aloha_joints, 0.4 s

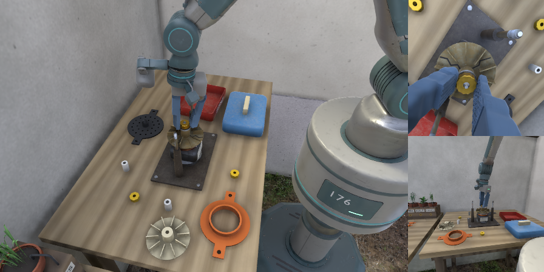R joints 63 27 110 2 38 78, 275 -469 139, 6 -7 -100, 61 -78 9, 26. Torso joints 163. Base. Camera 711 -124 620, -61 -38 -69, -52 85 0
[1.097, 0.467, 1.919, 0.030, 0.663, 1.356, 0.29, 0.163, 0.000, 0.000, 0.000]

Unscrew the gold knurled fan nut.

[1.114, 0.476, 1.902, 0.143, 0.730, 0.329, 0.00, 0.163, 0.000, 0.000, 0.000]
